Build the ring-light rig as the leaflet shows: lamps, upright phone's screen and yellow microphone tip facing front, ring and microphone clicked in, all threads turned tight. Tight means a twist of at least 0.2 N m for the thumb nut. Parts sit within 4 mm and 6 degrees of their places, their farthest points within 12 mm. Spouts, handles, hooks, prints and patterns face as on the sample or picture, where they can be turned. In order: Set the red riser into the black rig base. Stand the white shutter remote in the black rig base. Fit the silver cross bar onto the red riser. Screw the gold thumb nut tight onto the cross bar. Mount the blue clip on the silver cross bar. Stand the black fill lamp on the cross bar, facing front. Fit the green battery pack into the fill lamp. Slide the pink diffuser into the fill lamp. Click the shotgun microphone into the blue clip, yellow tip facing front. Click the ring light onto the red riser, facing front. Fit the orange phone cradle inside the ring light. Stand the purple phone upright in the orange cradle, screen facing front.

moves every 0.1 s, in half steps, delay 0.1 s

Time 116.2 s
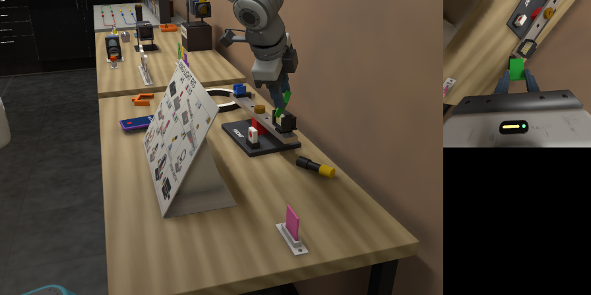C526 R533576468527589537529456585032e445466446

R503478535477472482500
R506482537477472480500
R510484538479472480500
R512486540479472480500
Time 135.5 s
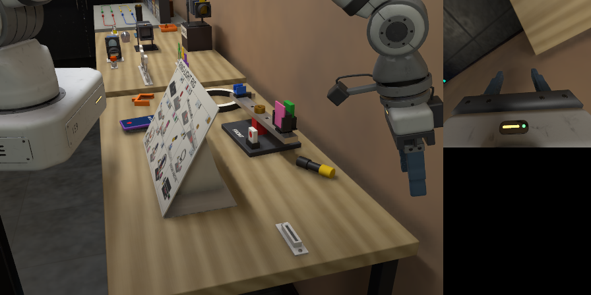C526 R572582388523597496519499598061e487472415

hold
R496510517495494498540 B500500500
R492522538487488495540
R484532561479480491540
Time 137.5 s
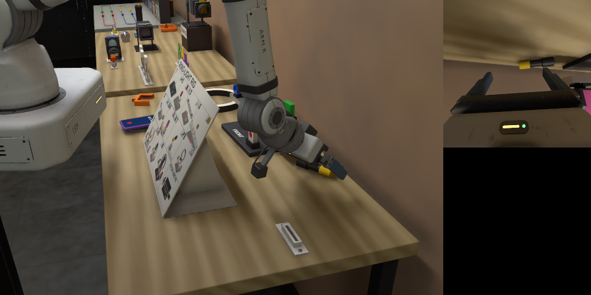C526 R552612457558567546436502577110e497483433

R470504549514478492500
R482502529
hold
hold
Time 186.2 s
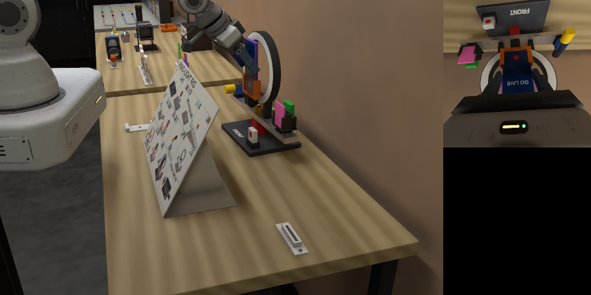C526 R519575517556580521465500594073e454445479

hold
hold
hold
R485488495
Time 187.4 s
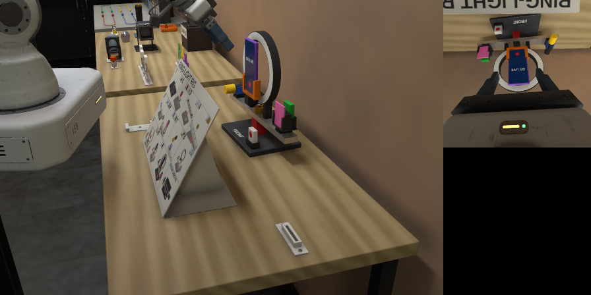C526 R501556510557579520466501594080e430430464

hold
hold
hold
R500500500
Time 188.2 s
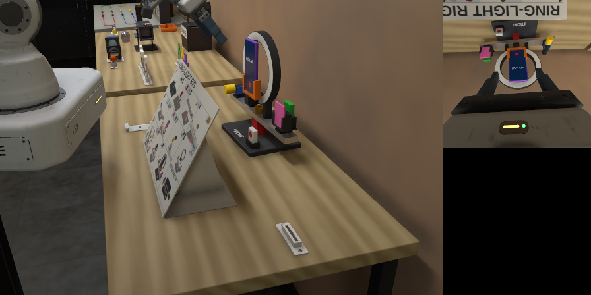C526 R499554510556580521465500594080e428429463

hold
hold
hold
hold
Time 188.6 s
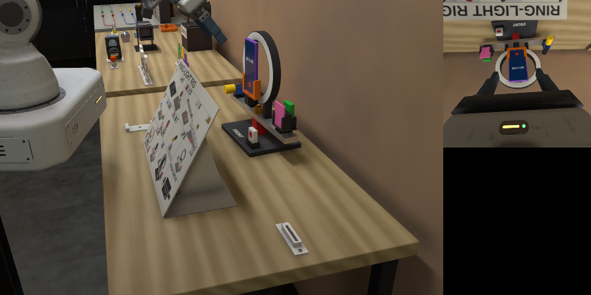C526 R499554510556580521465500594080e428429463

done
